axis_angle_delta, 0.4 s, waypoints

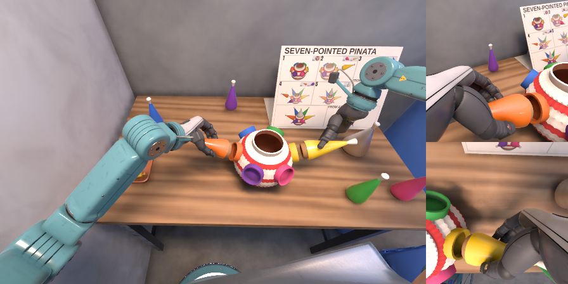R 388 -381 136, -51 71 -49, 26 -41 -87, 37, tips 14 19 124, 21 73 125, 4 69 125. L 458 -79 141, -13 -56 -82, -97 23 0, 38, tips 15 -15 125, 21 -69 125, 4 -66 125. Base. Camera 137 -15 571, 60 -12 -79, -20 -98 0

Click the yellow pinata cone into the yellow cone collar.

right position: 0.2 0.8 -0.4; gripper: 2.2; thumb: 0.2 2.7 -0.7; index: 0.0 -1.8 -0.5; middle: 0.0 -1.0 -0.4
left position: -0.2 -1.0 -0.4; rotation: -0.24 -0.12 0.96 1.2; gripper: 2.3; thumb: 0.2 -2.0 -0.3; index: 0.0 1.2 -0.3; middle: 0.0 0.7 -0.3
base: 0.0 -0.1 0.0
